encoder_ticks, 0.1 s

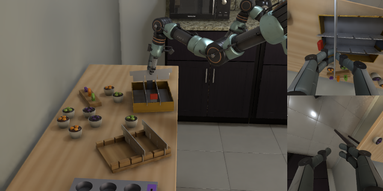R joints 21 24 107 34 -110 -50, 535 -311 159, 26 14 -96, 45 86 25, 19, tips 0 -19 146, 12 18 147, -12 17 147. L joints 50 -8 55 -11 -93 -44, 698 180 129, 22 8 -97, -66 75 -9, 0, tips 0 7 144, 12 -7 146, -12 -6 146. Torso joints 793. Base. Camera -289 1441 756, 57 -70 -43, -78 -63 -2
2285,2324,3266,2440,798,1482,19,0,-19,146,12,18,147,-12,17,147,2620,1956,2676,1926,988,1543,0,0,7,144,12,-7,146,-12,-6,146,793,0,0,2048

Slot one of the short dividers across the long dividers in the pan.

2285,2325,3267,2441,798,1482,20,0,-18,146,12,17,146,-12,17,146,2640,1967,2615,1946,1016,1540,0,0,-20,127,12,16,133,-12,17,133,793,0,0,2048
